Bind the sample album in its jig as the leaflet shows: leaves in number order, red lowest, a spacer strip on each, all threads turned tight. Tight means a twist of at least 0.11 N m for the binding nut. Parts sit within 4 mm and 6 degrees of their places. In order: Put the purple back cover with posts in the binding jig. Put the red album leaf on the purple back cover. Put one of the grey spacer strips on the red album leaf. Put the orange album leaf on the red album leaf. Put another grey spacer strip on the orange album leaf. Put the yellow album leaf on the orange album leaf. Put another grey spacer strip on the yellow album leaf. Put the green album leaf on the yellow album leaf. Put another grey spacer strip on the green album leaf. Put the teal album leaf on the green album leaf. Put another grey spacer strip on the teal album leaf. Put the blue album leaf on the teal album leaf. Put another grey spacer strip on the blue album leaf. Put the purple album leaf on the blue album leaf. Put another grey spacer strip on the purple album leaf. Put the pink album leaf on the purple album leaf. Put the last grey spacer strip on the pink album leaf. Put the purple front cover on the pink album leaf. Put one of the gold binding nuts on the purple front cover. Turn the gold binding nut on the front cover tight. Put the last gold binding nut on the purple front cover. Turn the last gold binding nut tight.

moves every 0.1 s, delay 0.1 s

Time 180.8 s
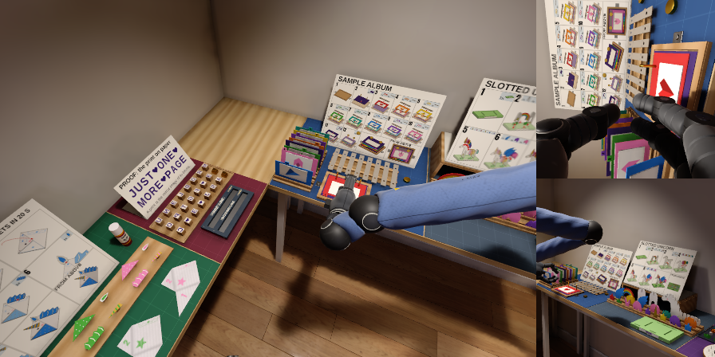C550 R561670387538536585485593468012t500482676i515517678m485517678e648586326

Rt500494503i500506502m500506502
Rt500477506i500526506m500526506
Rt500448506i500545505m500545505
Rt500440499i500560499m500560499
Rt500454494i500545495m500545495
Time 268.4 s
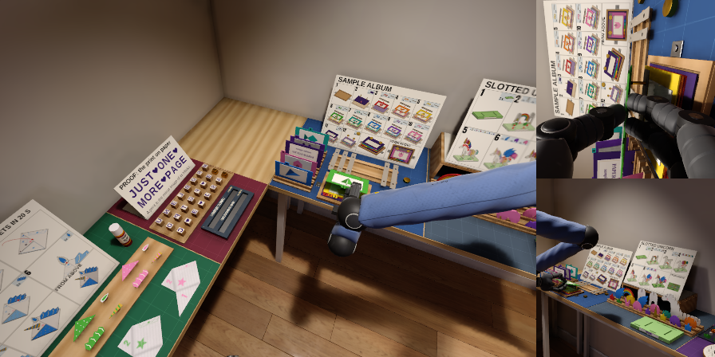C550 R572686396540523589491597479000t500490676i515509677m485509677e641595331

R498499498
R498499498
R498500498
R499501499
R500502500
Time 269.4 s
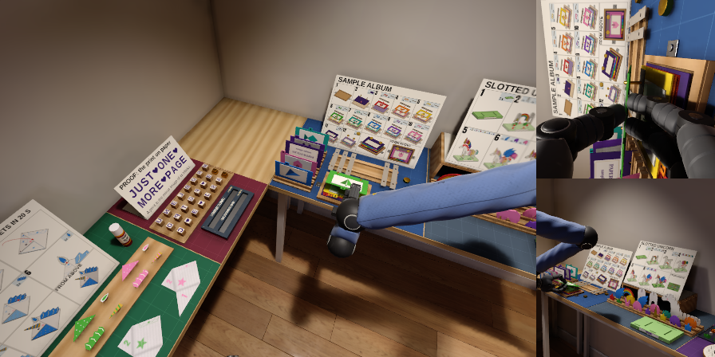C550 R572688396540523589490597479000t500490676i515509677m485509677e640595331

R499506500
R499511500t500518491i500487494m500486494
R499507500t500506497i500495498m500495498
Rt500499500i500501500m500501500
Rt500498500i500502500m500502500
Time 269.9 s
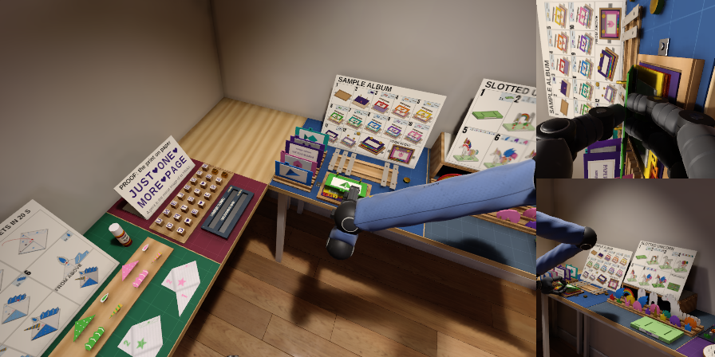C550 R572691396540523589490597479000t500488676i515510677m485510678e638596332

R500499500t500497500i500503500m500503500
Rt500497500i500504500m500504500
Rt500497500
Rt500499500
hold
R498499498
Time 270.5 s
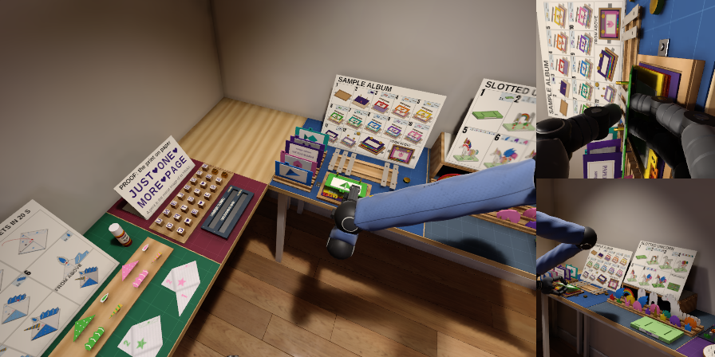C550 R572691396540523589490597479008t500484676i515514677m485514678e638596332

R498500496
R496500493i500501500
R494499489
R492497484
R491492482500500500500
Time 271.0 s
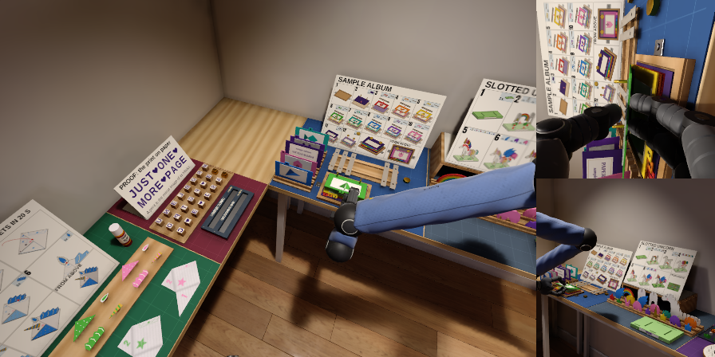C550 R571692392540523589490597479008t500484676i515515677m485514678e639600330

R492481483498500501500m500501500
R494469487496500502500t500499500
R497466492496500502500t500498500i500501500m500502500
R498468496497499501500
R498470499497499501500e517488487
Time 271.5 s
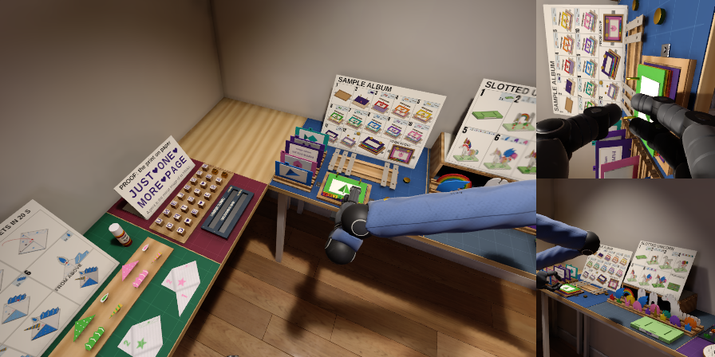C550 R568679386539530587487595473010t500483676i515515677m485516678e650600320

R498472499498499501500i500501500
R498482499499500501500i500501500
Ri500501500
Ri500500501
hold
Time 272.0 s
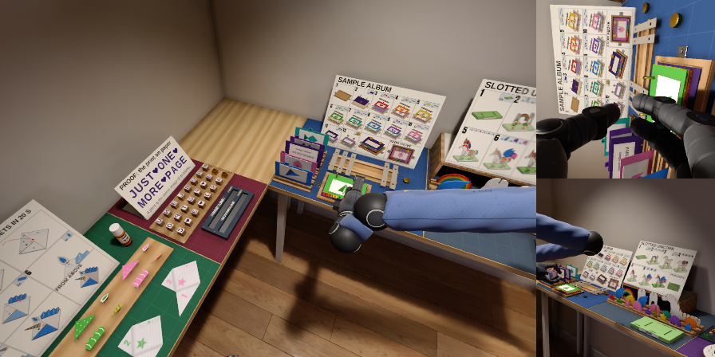C550 R567671386539534586486594469012t500482676i515517677m485517678e654599315

R499498499t500499501i500500501
Rt500489505i500510504m500511504
Rt500469508i500534507m500531507
Rt500447504i500554503m500558503
Rt500440496i500552499m500554499
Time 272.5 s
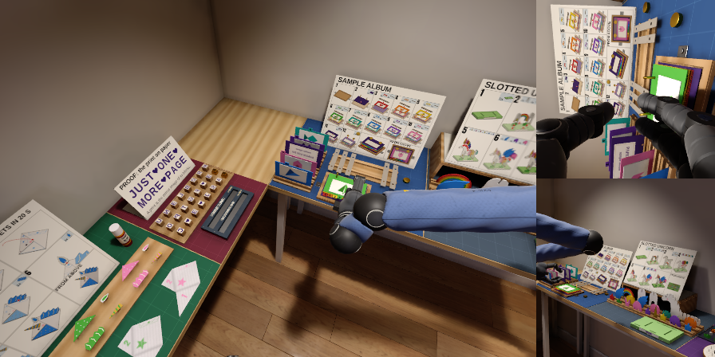C550 R567671386539533586486594470054t500461683i515538685m485537684e654598315

Rt500460494i500540494m500539494
Rt500479494i500524494m500522494
Rt500490496m500511496
hold
R499498499t500503499i500497499m500497499
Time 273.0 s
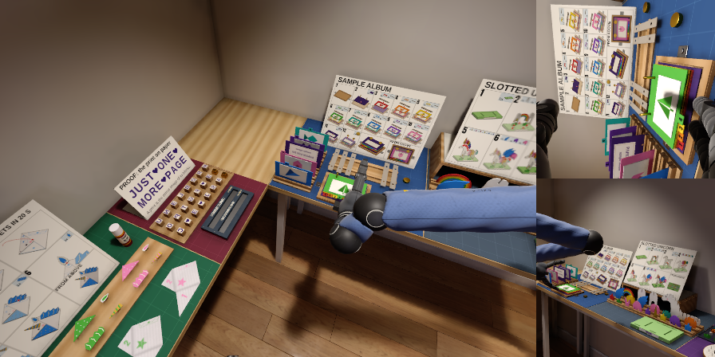C550 R567671386539533586486594470152t500408677i515590679m485589679e654598315

R504496502500500505500t500513500i500489499m500489500
R510494505499501511500t500513500i500489499m500489500
R513494507498502514500t500511500i500490500m500489500
R514495508498503515500t500507500i500489500m500489500
R515495509497504516500t500506500i500488500m500489500
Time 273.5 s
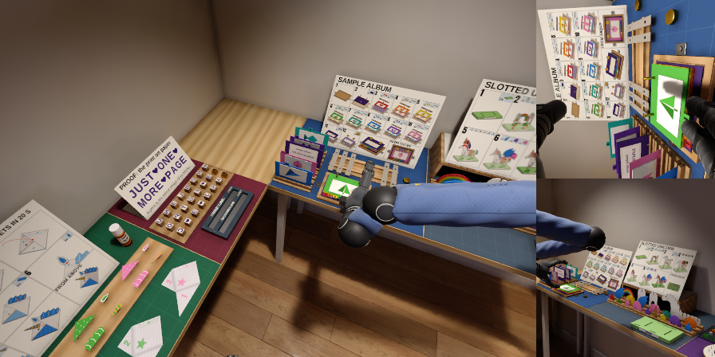C550 R572669388534540585470590469130t500423677i515576678m485575679e660589312

R516494510497504516500t500505500i500489500m500489500e512468495
R524497516495508520500t500506500i500489500m500489500e516472488
R533499524492513525500t500507500i500488500m500489500e524484469
R539505527489517526500t500508500i500488500m500489500e519497472
R538508529488519524500t500509500i500488500m500489500e507496490
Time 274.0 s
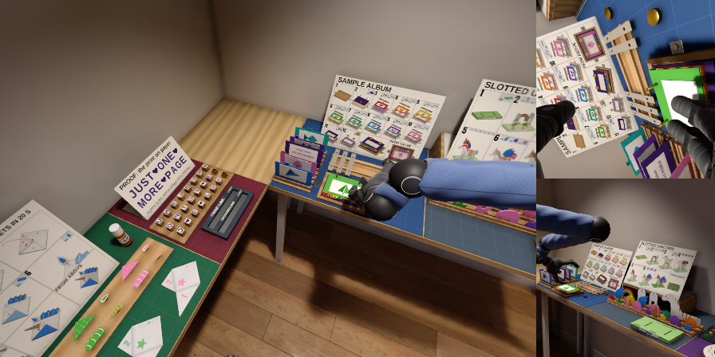C550 R587670397528560575433568471102t500433677i515557678m485558678e669580302

R535512531486521521500t500509499i500488495m500489497e498496504
R533515531485523518500t500509499i500488490m500488491e492498514
R531518531484524517500t500509500i500487483m500488486e485500521
R529521531483526516500t500509500i500488487m500488485e481503527
R525520530482527516500t500512492i500489492m500489490e476500533
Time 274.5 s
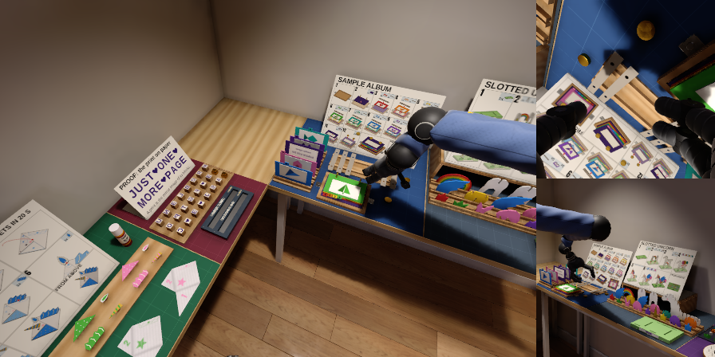C550 R606680414526586544405531494068t500447676i515536664m485538667e664579310

R521520528482527517500t500512488i500490498m500490496e472490538
R515517526483525517500t500512484i500494499m500494499e470480540
R510513523484523516500t500511489i500495500m500495500e468485538
R505507517488518513500t500509494m500496500e473497529
R502504510492512509500t500507498
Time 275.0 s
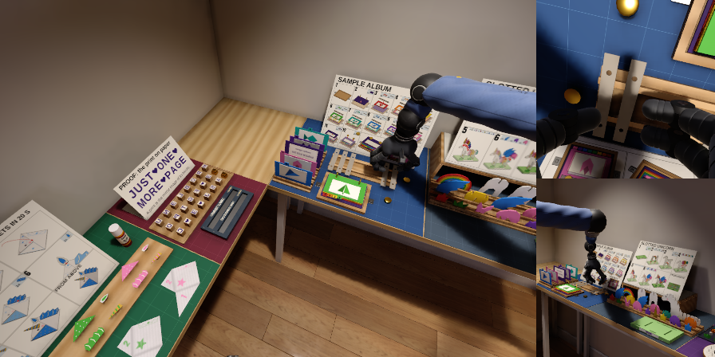C550 R615691427507600506406504535036t500467659i515524660m485526660e649573328

R501502504496507505500t500505500
Rt500505500
R499499499500500500500t500504500i500499500
Rt500501500i500501500
Rt500501500
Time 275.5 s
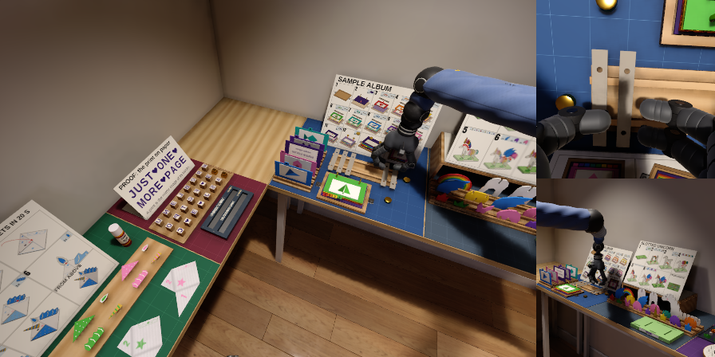C550 R616692429500600500410500543026t500475658i515523660m485524660e647574330

R498503499i500501500
R499510499
R499514499
R498514499
R498512499
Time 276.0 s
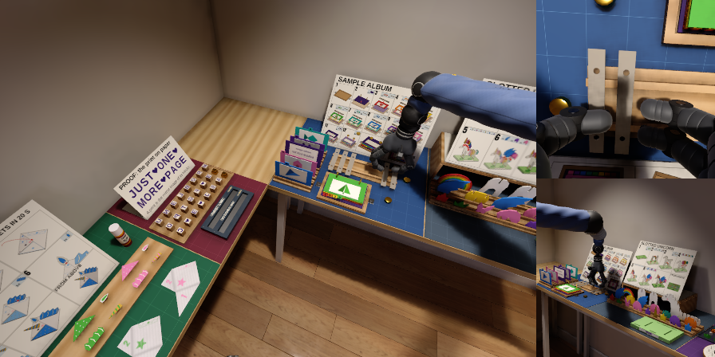C550 R616697429500600500410500543026t500475658i515524660m485524660e645577331

R499511499
R500507499
R500503499
R499501499t500501501i500498500m500498500
Rt500504501i500495500m500495500
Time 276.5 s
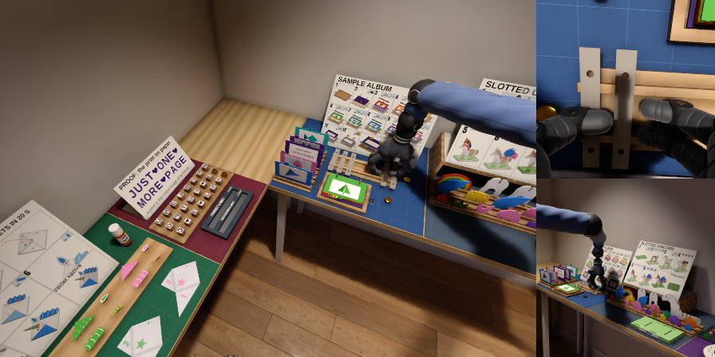C550 R616702429500600500410500543025t500476657i515524660m485523660e645579331

Rm500495500
Rt500503501i500495500m500495500
Rt500502501i500495500m500495500
Rt500502501i500495500m500495500
Rt500502501i500495500m500495500
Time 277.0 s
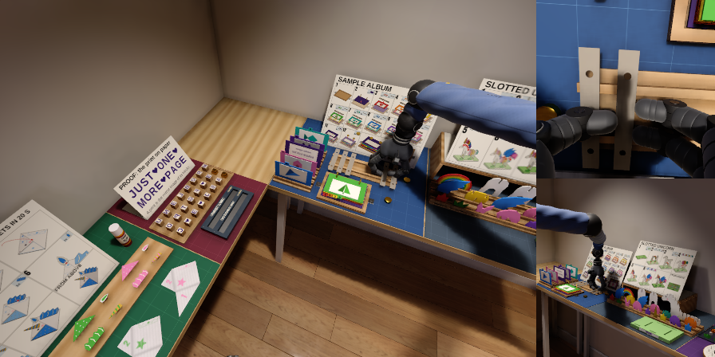C550 R616702429500600500410500543013t500481658i515517660m485517660e644579331

Rt500499500i500499499m500499499
Rt500502499i500497499m500497499
Ri500498499m500498499
Rt500503499
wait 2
R500498498
R500496498
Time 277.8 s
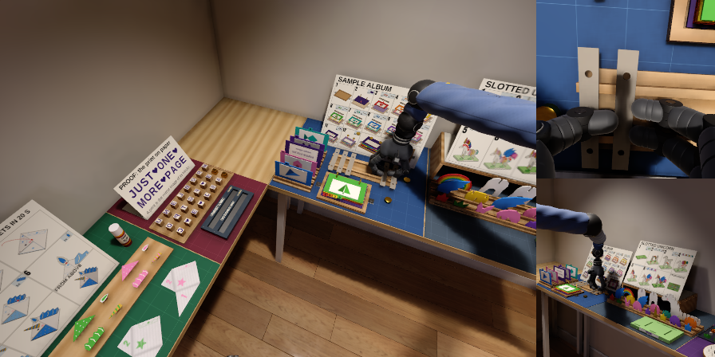C550 R616702429500600500410500543011t500481658i515515660m485515660e645579331

R499490499500498500500
R496484499500496500500
R491479497500490500500
R485477495499483500500
R475475493499475500500e495481508
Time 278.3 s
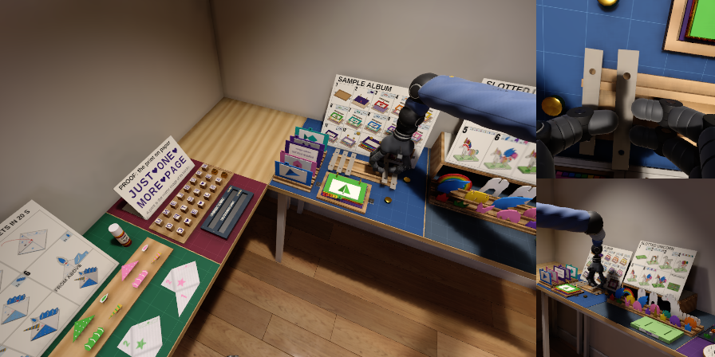C550 R612694428500600500404500528011t500481658i515515660m485515660e646575331

R465476491500468500500e495471508
R455476488501464501500e494471509
R450478484500461501500e492478509
R450482483500462500500e488475511
R454489482500464500500
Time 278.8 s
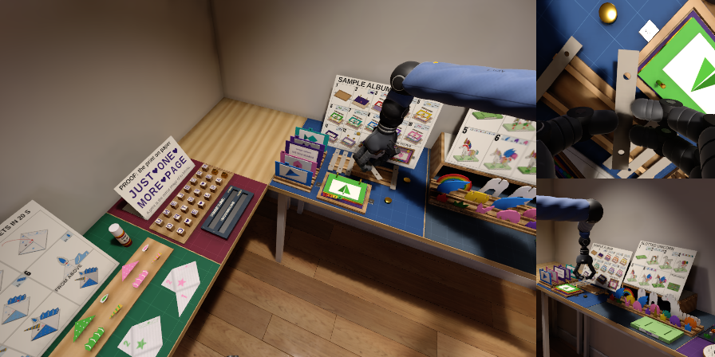C550 R589683422500600501408500461011t500481658i515515660m485515660e643559335

R460495484500464500500
R467504483500465500500
R476509486499469500500
R485513489499474500500
R492512493499481500500e492496507
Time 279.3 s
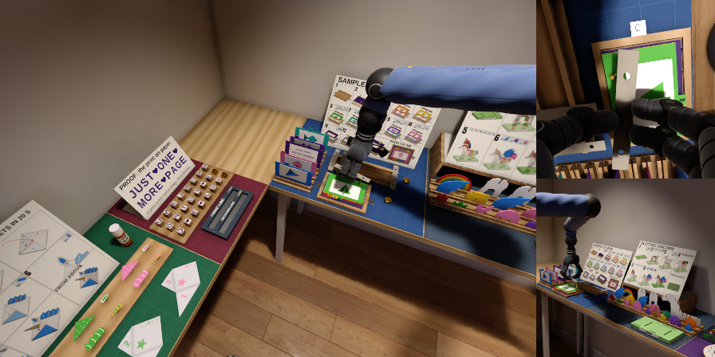C550 R573686415500600501448501415011t500481658i515515660m485515660e639558339

R497508495499488500500
R499502498
R499500499500499500500
hold
hold
R501499503
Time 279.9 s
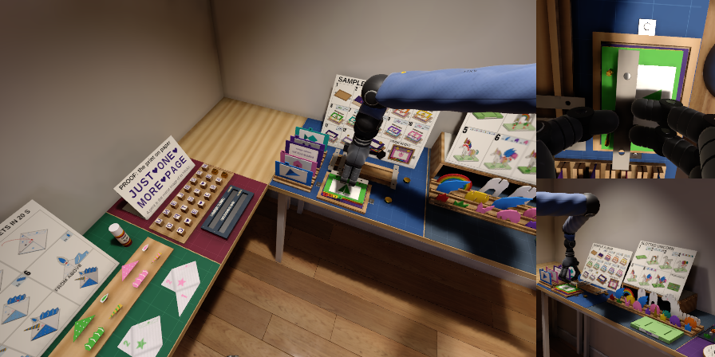C550 R573688414500600500457500410011t500482658i515515660m485515660e637555340

R503500508
R504501509500499500500
R503501508
R502500505
R500500501
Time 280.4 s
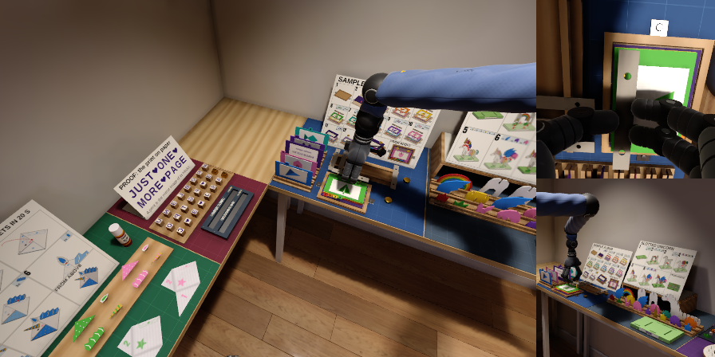C550 R575689418500600500458500409010t500482658i515515660m485514660e635556341

R499501499
R499502498
R500502499
R500503500
R499504499
